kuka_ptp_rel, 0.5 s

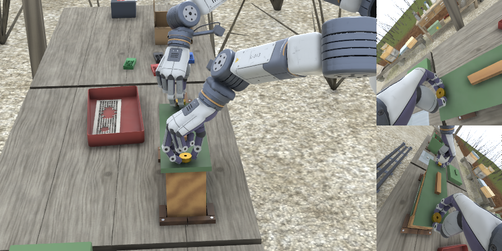R joints 104 39 -117 83 131 -44 -46, 609 -145 164, -1 0 -100, 34 94 0, 18, tips 14 30 124, 25 64 125, 6 61 125, -10 41 58, -22 41 53. L joints 113 32 -125 102 65 -57 88, 613 146 165, -2 1 -100, -99 -13 2, 20, tips 16 -28 124, 24 -62 125, 6 -63 125, -9 -40 58, -21 -40 53. Torso joints 726. Base. Camera 679 1350 850, -5 -89 -45, -100 7 -1

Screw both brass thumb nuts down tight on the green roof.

R: PTP_REL {A1 18.07, A2 -11.33, A3 -26.88, A4 11.39, A5 -18.66, A6 23.27, A7 55.26}
R: GRIP(2.7)
R: SET_index({index_x -0.9, index_y -0.4, index_z 0.5})
R: SET_ring({ring_x 0.1, ring_y 0.9, ring_z -1.2})
R: SET_little({little_x -0.4, little_y 1.2, little_z -1.0})
L: PTP_REL {A1 0.84, A2 4.40, A3 -2.23, A4 -3.59, A5 17.26, A6 18.35, A7 -42.27}
L: GRIP(4.9)
L: SET_little({little_x -0.4, little_y -0.9, little_z -1.6})
SET_torso({t1 -1.4})
